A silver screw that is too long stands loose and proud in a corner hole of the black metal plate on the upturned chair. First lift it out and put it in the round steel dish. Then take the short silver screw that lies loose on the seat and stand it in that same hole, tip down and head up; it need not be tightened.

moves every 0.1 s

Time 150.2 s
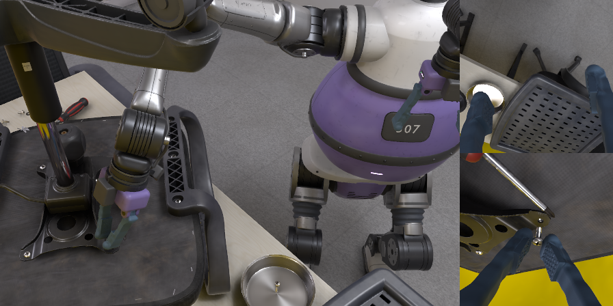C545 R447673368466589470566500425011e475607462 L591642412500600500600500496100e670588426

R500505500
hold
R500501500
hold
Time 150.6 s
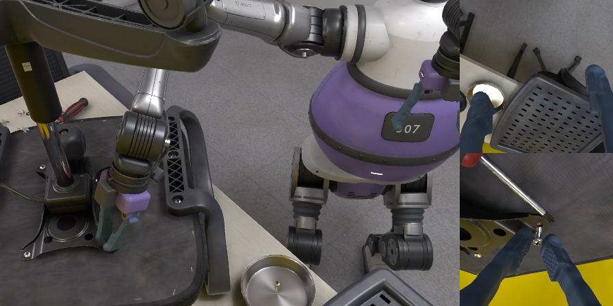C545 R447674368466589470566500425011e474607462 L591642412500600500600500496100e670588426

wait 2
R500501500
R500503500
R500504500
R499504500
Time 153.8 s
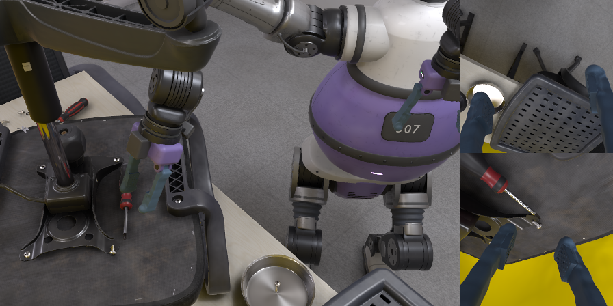C545 R461658379466589470566499425034e474600475 L591642412500600500600500496100e670588426

R496504495501507496500
R495506493501510493500
R494507492501511492500
R492508492501512491500
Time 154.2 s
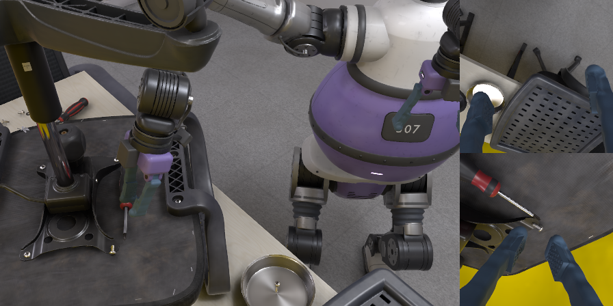C545 R459660376471593476555495417022e475600469 L591642412500600500600500496100e670588426

R492508491501513490500
R492509490501514491500
R493508490501513491500
R493508491501513491500
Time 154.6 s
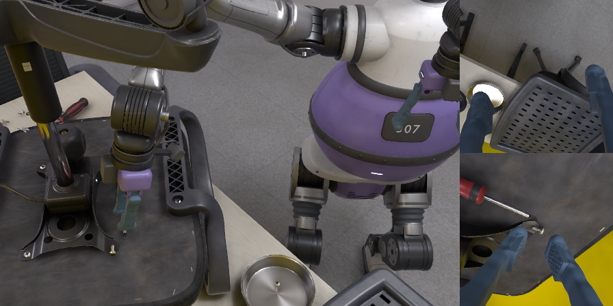C545 R455664372481597483536490407022e477603460 L591642412500600500600500496100e670588426

R492508491501513491500
R492508491501513491500
R492509491501514491500
R493508490501513491500
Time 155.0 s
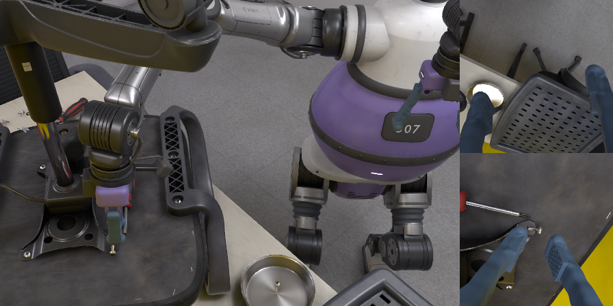C545 R452667368492599488514489402022e480608451 L591642412500600500600500496100e670588426

R493507491501512491500
R494506492500510493500
R496505495500507495500
R498503497500506497500
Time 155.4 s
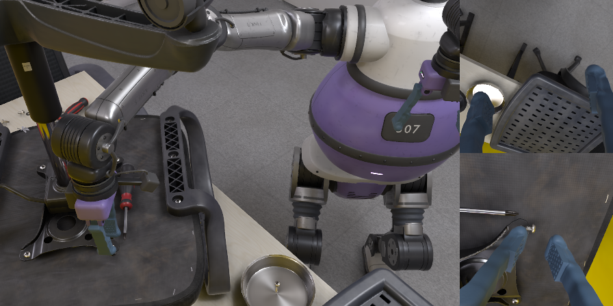C545 R450670365501599489499489401022e484615443 L591642412500600500600500496100e670588426

R498501499500512498500
R499500500501520498500
R500500500501530497500
R500500499501539496500
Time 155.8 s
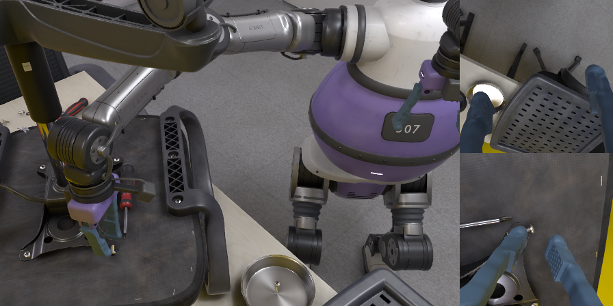C545 R449671364502599490468491406022e484616441 L591642412500600500600500496100e670588426

R500500500501542496500
R500500500501543496500
R500499500501544496500
R500500500501542496500
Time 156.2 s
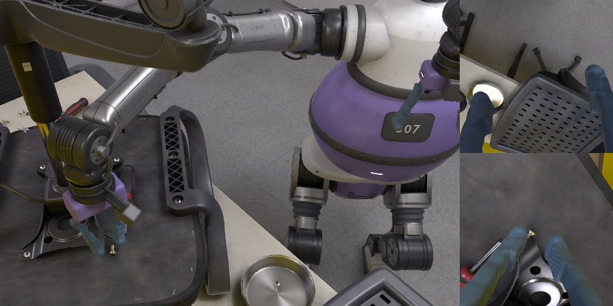C545 R449670364502599490417496445022e485615441 L591642412500600500600500496100e670588426

R500500500501534497500
R500500500501524498500
R500500500500513499500
hold
